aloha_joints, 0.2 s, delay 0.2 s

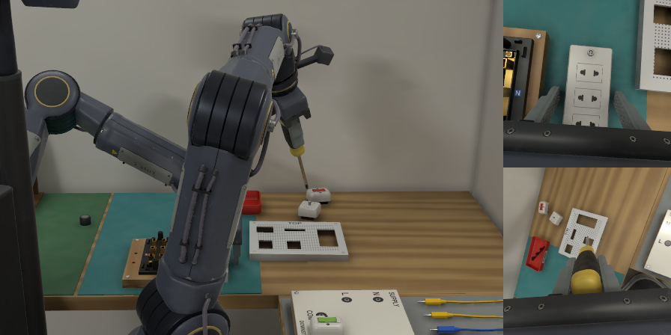R joints 40 -8 51 92 -23 68 -120, 443 -255 291, 49 -7 -87, -67 -66 -33, 29. L joints -27 56 35 93 106 -73 113, 444 -99 17, 44 16 -88, 34 -94 0, 76. Torso joints 394. Base. Camera -839 -609 726, 89 30 -35, 32 -95 0
[-0.477, 0.972, 0.602, 1.619, 1.857, -1.282, 1.974, 0.69, 0.706, -0.135, 0.897, 1.603, -0.403, 1.187, -2.091, 0.26, 0.394, 0.000, 0.000, 0.000]

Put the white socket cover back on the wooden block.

[-0.479, 0.973, 0.603, 1.615, 1.860, -1.285, 1.971, 0.16, 0.706, -0.136, 0.897, 1.602, -0.402, 1.187, -2.091, 0.00, 0.394, 0.000, 0.000, 0.000]
